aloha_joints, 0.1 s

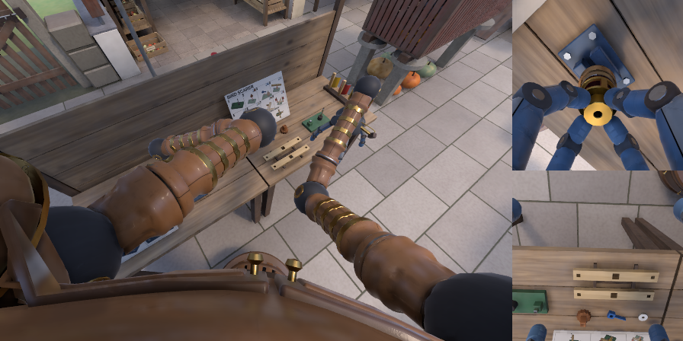R joints -29 37 46 91 -29 -116 -114, 718 -269 331, 0 0 -100, 0 100 0, 195, tips 0 -110 179, 109 0 179, 0 109 179, -109 0 179. L joints -29 72 126 110 -57 -66 137, 475 432 166, 0 0 -100, 63 77 0, 27, tips 0 24 179, 24 0 179, 0 -23 179, -24 0 179. Torso joints 630. Base. Camera 104 11 1056, 48 8 -87, 16 -99 0
[-0.515, 1.251, 2.200, 1.921, -1.002, -1.145, 2.389, 0.14, 0.000, 0.024, 0.179, 0.024, 0.000, 0.179, 0.000, -0.023, 0.179, -0.024, 0.000, 0.179, -0.498, 0.646, 0.799, 1.596, -0.501, -2.022, -1.997, 1.00, 0.000, -0.110, 0.179, 0.109, 0.000, 0.179, 0.000, 0.109, 0.179, -0.109, 0.000, 0.179, 0.630, 0.000, 0.000, 0.000]

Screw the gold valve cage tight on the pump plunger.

[-0.547, 1.206, 2.168, 1.918, -0.982, -1.192, 2.199, 0.06, 0.000, 0.023, 0.179, 0.023, 0.000, 0.179, 0.000, -0.021, 0.178, -0.023, 0.000, 0.179, -0.498, 0.647, 0.799, 1.596, -0.501, -2.022, -1.997, 1.00, 0.000, -0.110, 0.179, 0.109, 0.000, 0.179, 0.000, 0.109, 0.179, -0.109, 0.000, 0.179, 0.629, 0.000, 0.000, 0.000]
